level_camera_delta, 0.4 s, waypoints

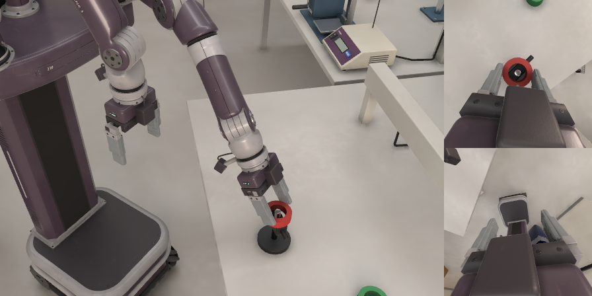R -169 645 712, 0 100 0, -57 0 -82, 94. L 131 796 665, 42 86 -28, -56 0 -83, 63. Camera 1630, 1 68 74, 100 -1 0

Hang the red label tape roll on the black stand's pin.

R500500500500500500500 L500501500500500500531
